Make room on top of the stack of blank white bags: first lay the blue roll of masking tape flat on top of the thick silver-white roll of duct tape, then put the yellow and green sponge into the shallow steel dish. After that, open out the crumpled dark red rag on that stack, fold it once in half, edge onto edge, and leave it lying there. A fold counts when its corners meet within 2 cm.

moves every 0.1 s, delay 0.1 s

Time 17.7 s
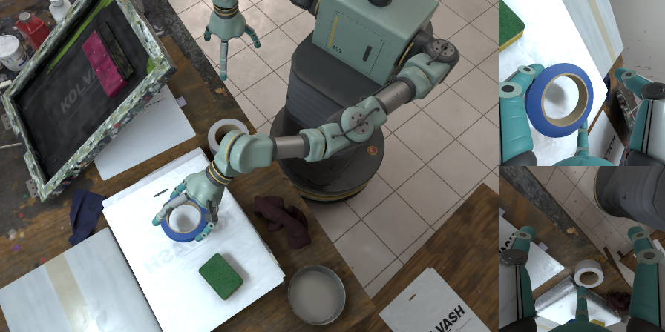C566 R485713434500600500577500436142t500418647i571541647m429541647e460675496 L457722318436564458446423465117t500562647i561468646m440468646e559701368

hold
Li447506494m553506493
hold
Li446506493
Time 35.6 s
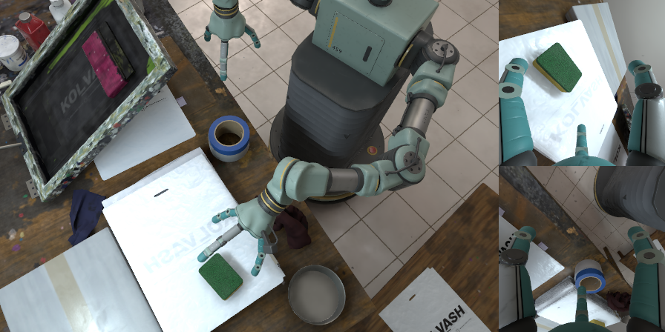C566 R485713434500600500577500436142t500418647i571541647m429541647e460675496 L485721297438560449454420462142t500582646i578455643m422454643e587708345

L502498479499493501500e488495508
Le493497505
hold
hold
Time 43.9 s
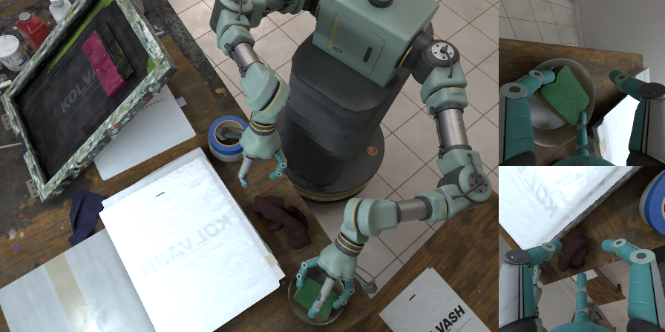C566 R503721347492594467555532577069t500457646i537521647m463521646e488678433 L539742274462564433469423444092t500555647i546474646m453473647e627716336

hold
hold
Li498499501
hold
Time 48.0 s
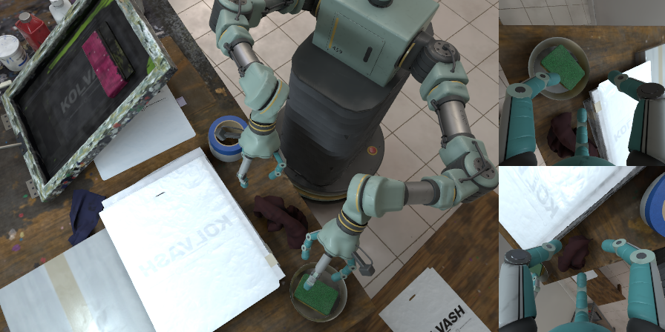C566 R503721347492594467555532577069t500457646i537521647m463521646e488678434 L539728290468582452448442437080t500551647i539477647m459477647e623700338

L500491538513509487500t500498499i493504499m508505499
L500492536512508488500t500496500i499500500m501501500
L500493529510507490500t500494499i497502499m504502499
L500495523508505493500t500499500i503498500m498499500
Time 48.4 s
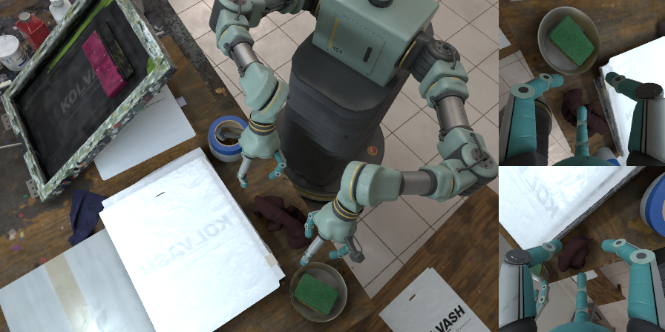C566 R503721347492594467555532577069t500457646i537521647m463521646e488678434 L539726302476592468435460435069t500547647i534480646m465480646e618693339

L500496514505503496500t500498500
hold
hold
hold
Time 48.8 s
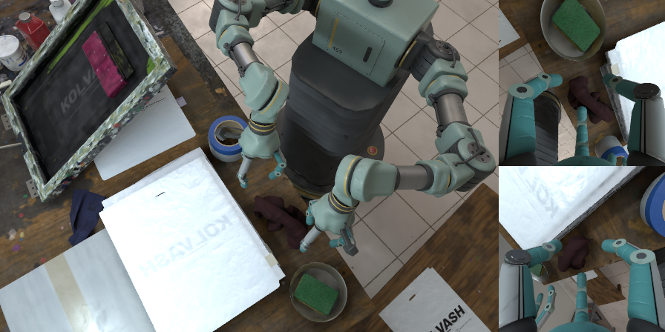C566 R503721347492594467555532577069t500457646i537521647m463521646e488678434 L539725308480595476430469436069t500544647i537479646m463479646e615690341

R500507503498500498500t500502500i498499500m502499500 L496506502t500498500i498501500m502501500
R500517503496501497500t500511500i491495500m509495500 L493513502500501501500t500489500i491505500m509505500
R500528504494502495500t500512500i490494500m510494500 L488522503t500488500i490506500m510506500
R500535504493502494500t500512500i490494500m510494500 L485526503501502501500t500488500i490506500m510506500
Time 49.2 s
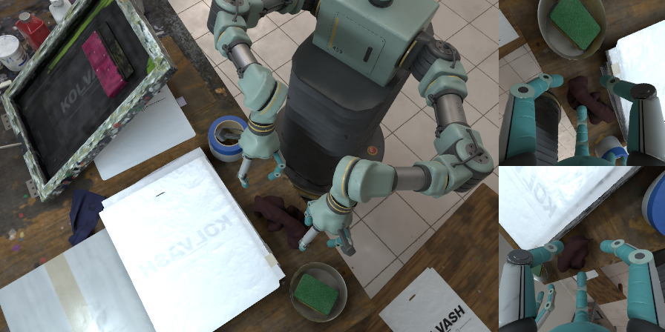C566 R503724347493593465556533576059t500463646i533519647m467519647e486680434 L537728308480595476429469436059t500537647i533481646m467481646e615691340

R500537504493502493500t500511500i490494500m510494500 L484529503501502502500t500495500i491505500m509505500
R501539504492502493500t500503499i496498499m504498499 L484530503501502502500t500495500i497502500m504502500
R501538504492502493500t500511496i485492494m515492494 L484530503501502502500t500496500i497502500m504502500
R501538504492502493500t500503500i496498500m504498500 L484530503t500498500
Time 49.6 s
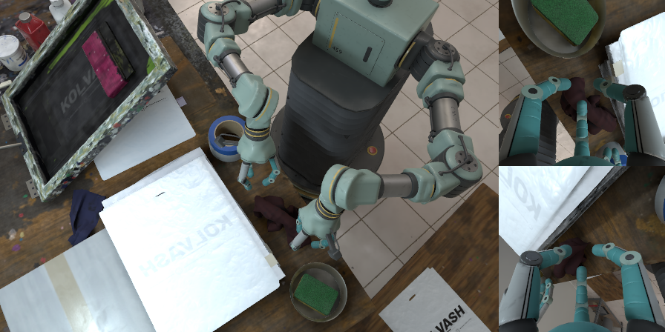C566 R503737348499591458561534572037t500474646i523513646m477513646e478689437 L532737309478595478429468437040t500528647i524486646m476486646e612697339

R502535500493501494500t500508498i490494497m510494497 L486529503500501502500t500495498i493504498m507504498
R503530496494501495500t500497502i503502503m497502503 L489528502500501502500t500499500i499500500m501500500
R504522490t500504499i494497498m506497498 L493525502t500496499i496502499m504502499
R506515486t500497502i505503502m496503502 L497522501t500502501i502499501m498499501
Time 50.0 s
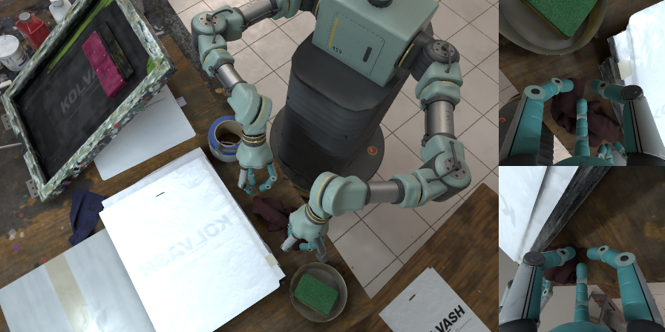C566 R503748347504587451564535568023t500479645i516509645m484509645e472701440 L528747309476595479428468438031t500524646i521488645m480488646e610704339

R506509484 L499518501t500501501i501500501
R506507485 L501516501
R504504490m497501501 L501510501
hold
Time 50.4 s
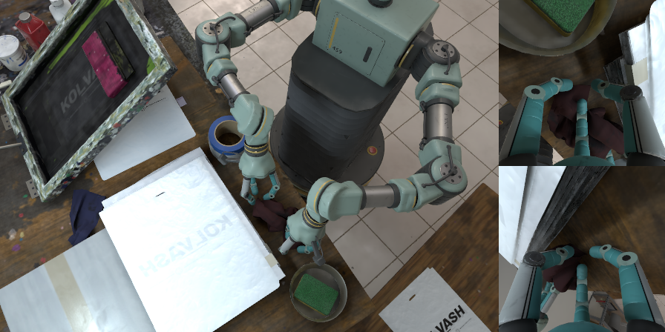C566 R505752342505587450564535568029t500477646i519512646m481511646e475704437 L527753309475594479428467438033t500525647i522488646m479488646e610708338

hold
Li500498501
Ri500500501 Lm499498501
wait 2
R500500499t500504500i498498500m503498500 Lt500495500i497500501m502500501
R499500498t500505500i496497500m504498500 L500503502t500494500i496501501m503501501
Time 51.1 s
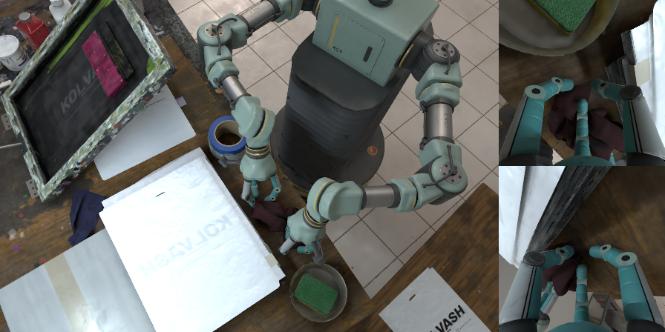C566 R506752341504587450564536568029t500477646i519511646m480511646e476705435 L527753309475594478428467438033t500525647i521489646m479489646e610709338

R498501498 L501503502t500494500m504501501
R498501498t500505500i496498500m504498500 Lt500494499i495502500m504502500
R498501498t500505500i496498500m504498500 L502503502t500494500i495501500m504501500
R498501498t500505500i496498500m504498500 L502503503t500495500i495501500m505501500
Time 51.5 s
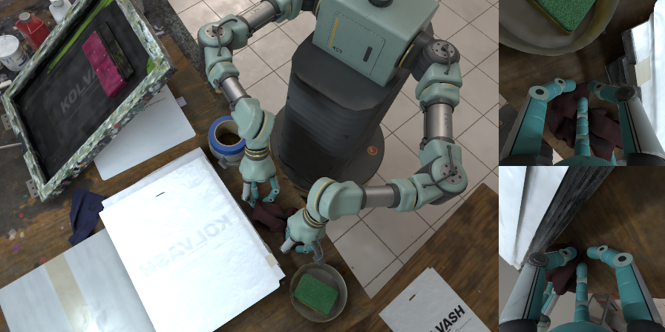C566 R505753340504587450564536568020t500483646i515509646m484509646e476705435 L527754309475594479428467438022t500518647i518491646m482491646e610709338

R498502498t500505500i496498500m504498500 L502503503t500495500i496501500
R498502498t500505500i496498500m504498500 L502503503t500495500i496501501m504501501
R498502498t500505500i496498500m504498500 Lt500495500i496500501m504500501
R498502498t500505500i497498500m504497500 L502503502t500495500i496500501m504500501
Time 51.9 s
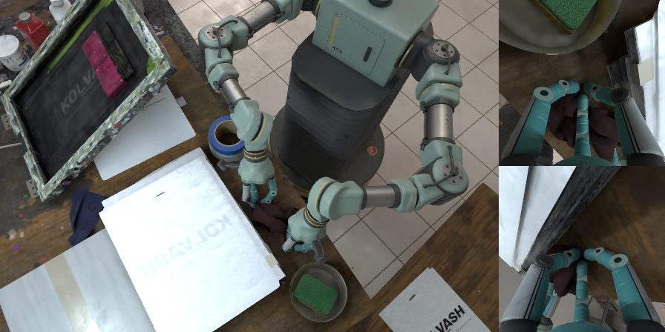C566 R505753339504587450564536568008t500489647i510506646m488507647e477706434 L528754310475594478428467438010t500512647i513495646m487494646e611709338

Rt500505500i497498501m504497500 Lt500495500i496501501m504501501
Rt500506500i497497501m504497500 Lt500494499i495501500m504501500
Rt500505499i498498500m505496499 Lt500495499i499499500m505501500
R500501500t500502499i501499500m506496499 Lt500498499m506501500
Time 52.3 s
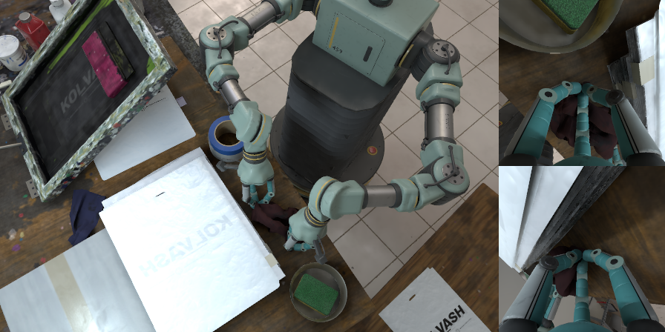C566 R504753338504587450564536568003t500492648i507505647m491506648e477706434 L528754310475594478429467439003t500509648i510496647m491497647e611709338

Rt500502498m507495498 Lm506502500
Rt500508496i495496497m506496496 Lm506502500
Rt500513494i489493494m512493492 Lt500497498m505501499
Rt500518491i484490490m518490487 Lt500491495i492502496m508503495
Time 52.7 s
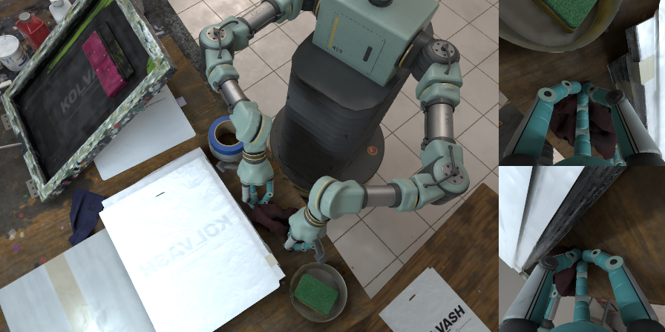C566 R504754338504587450564536568002t500491648i506505647m492505649e477706434 L528754310475594478428467439002t500509648i511496647m495499648e611709338

Rt500518490i483489488m519488486 Lt500486493i486506493m514506491
Lt500483491i482508489m518509487
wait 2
R502491502 L502494502
R503482504 L504485503
R504470506 L506473504
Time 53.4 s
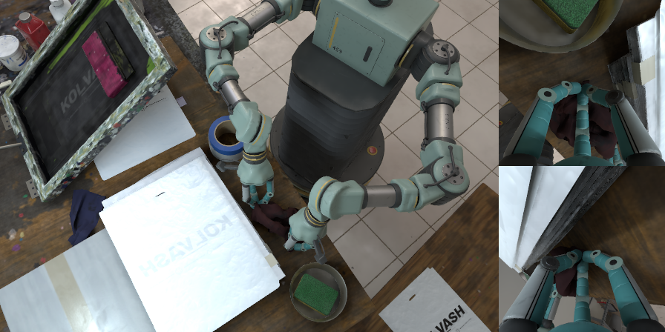C566 R504753338504587450564535568001t500492648i505505646m493506648e477706434 L528754310475594479428467438000t500507647i510496646m495498647e611709338

R505463508t500514493i488491493m514490491 L507463506
R505459509t500510495i492493495m510493494 L508459507
R504460509 L508459507
R504464508 L507463506
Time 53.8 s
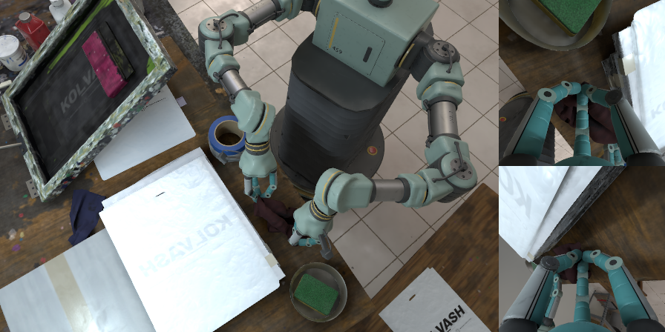C566 R506742340504587450564536568001t500492648i506505647m492506648e477700435 L530743311475594479428467438000t500507647i510496646m495498647e613703338

R503469506500500499500 L506469504
R502479505 L504479503
hold
hold
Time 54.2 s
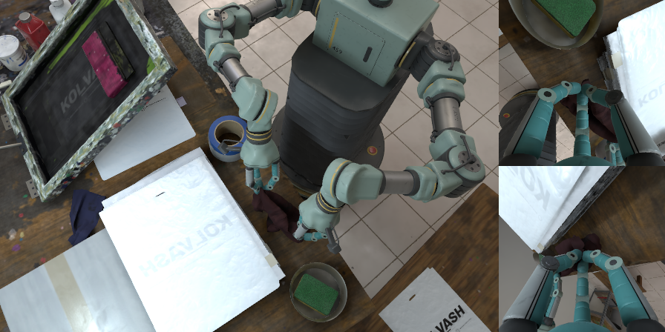C566 R507733342505587450565535568001t500492648i506505647m492506648e478693436 L532734312475594479428467438000t500507647i510496646m495498647e614697339

hold
hold
L500498502
hold
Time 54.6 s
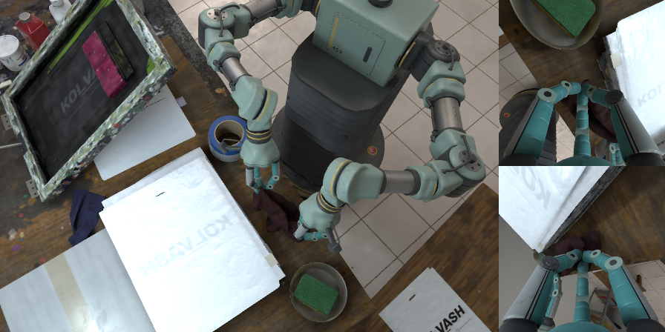C566 R507733342505587450565535568001t500492648i506505647m492506648e478693436 L532734312475595479428467438000t500507647i510496646m495498647e614696339

hold
hold
hold
hold
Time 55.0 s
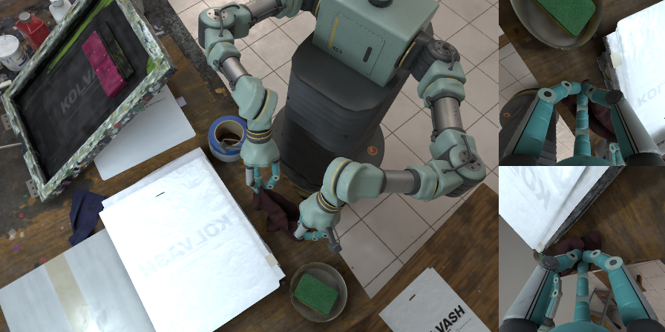C566 R507733342505587450565535568001t500492648i506505647m492506648e478693436 L532734312475594479428467438000t500507647i510496646m495498647e614696339

R501491502499499501500 L500491502499500501500
R502483503497499503500 L501483502498500502500
R502471504496498504500 L502470503497500504500
R503463505495497506500 L503462503495500505500
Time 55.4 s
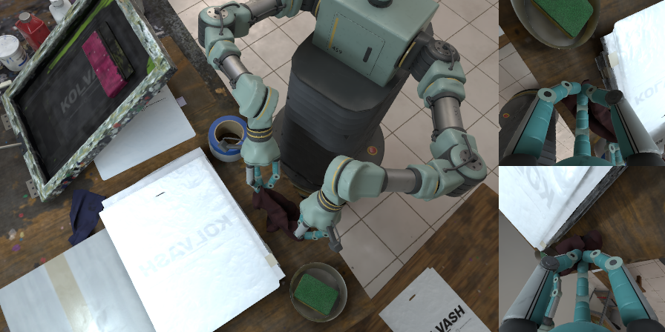C566 R507730342504586449563537568001t500492648i506505647m492506648e478692436 L532731312474594478429466439000t500507647i510496646m495498647e614696339

R503457505494496506500 L502455504495500506500e504486503
R504455505494495507500 L502454503494500506500
R503454505494496507500 L502453503495500506500
R503455505494496507500 L502454503495500506500
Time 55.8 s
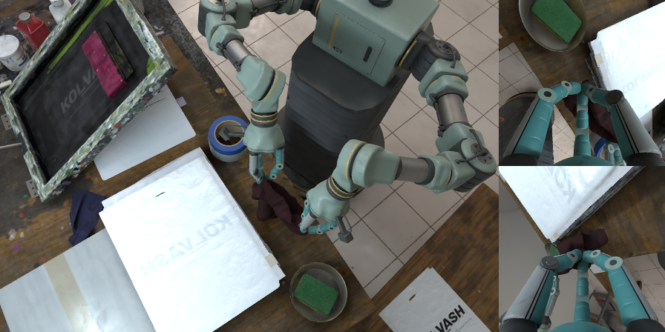C566 R508717343501583444558545568001t500492648i506505647m492506648e479685439 L533718313468591473431458441000t500507647i510496646m495498647e616691340

R503454505494496507500 L503453503495500507500
R503454506493496507500 L503453503494500507500
R503455506493496507500 L503454503494500507500
R503457505494496506500 L502455503494500506500
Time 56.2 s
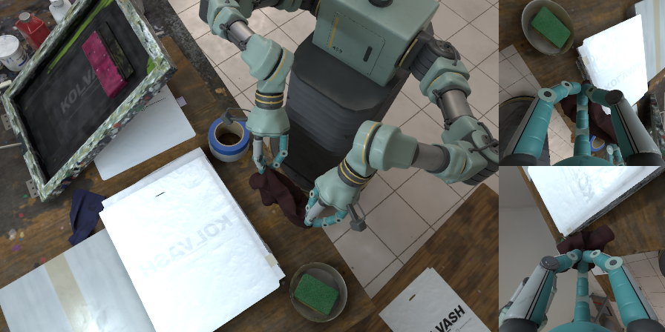C566 R508703344497579438551554567001t500492648i506505647m492506648e481677441 L534703313462586467435450444000t500507647i510496646m495498647e618685342

R503462504495496505500 L502462503495500505500
R502470504496497504500 L501470503496500504500
R501481503 L501481503
L500490502
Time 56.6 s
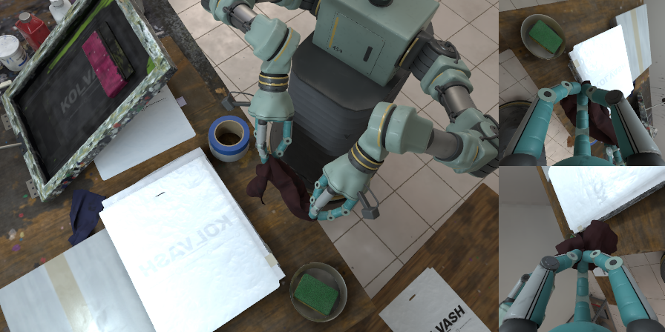C566 R509691345495575434545561565001t500492648i506505647m492506648e483670444 L534692313457582463438443446000t500507647i510496646m495498647e619679344

hold
hold
hold
hold
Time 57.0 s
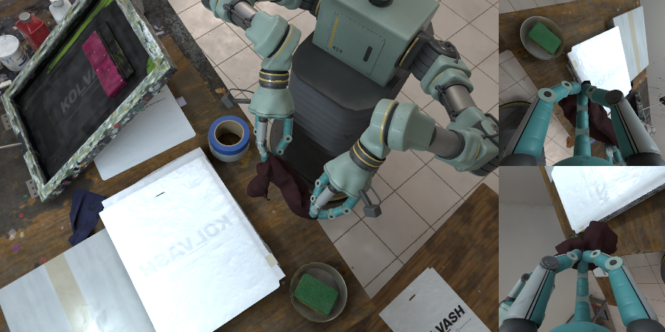C566 R509690345495574433545561565001t500492648i506505647m492506648e483669444 L534690313456582462438443447000t500507647i510496646m495498647e619678344

hold
hold
hold
hold
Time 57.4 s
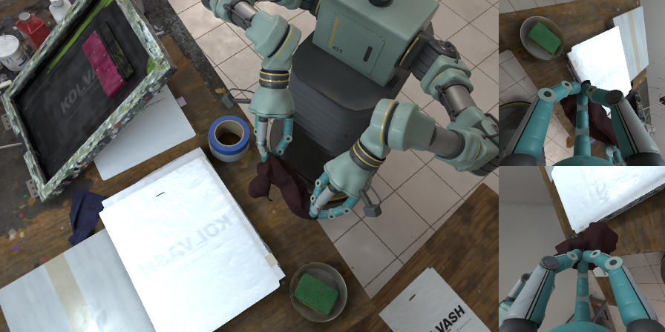C566 R509690345495574433545561565001t500492648i506505647m492506648e483669444 L534690313456582462438442447000t500507647i510496646m495498647e619678344

hold
hold
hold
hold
